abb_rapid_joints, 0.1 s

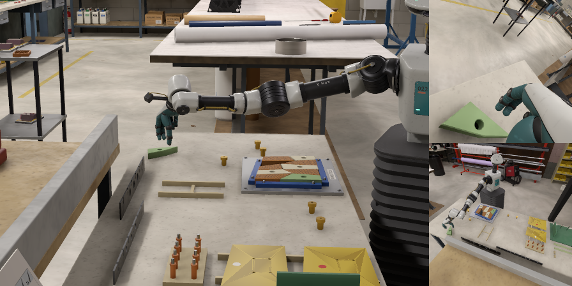R joints 49 65 32 8 -87 79, 249 -853 840, 0 1 -100, -64 -77 0, 57, tips 15 10 125, 24 83 126, 6 83 125, -10 40 66, -22 39 59. Torso joints 210. Base. Camera 2268 332 1473, -86 -43 -27, -44 90 1
MoveAbsJ [49.4,65.1,32.1,7.9,-86.7,78.9], vmax, fine, tool0;
g_MoveTo 57.2;
Set_thumb [15.0,10.5,124.7];
Set_index [23.8,82.6,125.5];
Set_middle [6.4,82.9,125.4];
Set_ring [-9.8,40.0,65.9];
Set_little [-21.5,38.9,59.3];
Set_torso [210.4];
Set_base [0.0,0.0,0.0];

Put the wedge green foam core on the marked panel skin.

MoveAbsJ [49.3,65.1,32.2,8.0,-86.7,79.0], vmax, fine, tool0;
Set_thumb [15.7,10.2,124.8];
Set_index [23.8,83.4,125.5];
Set_middle [6.4,83.2,125.5];
Set_ring [-9.8,40.0,66.1];
Set_little [-20.9,39.1,58.9];
Set_base [-18.2,-16.0,1.7];
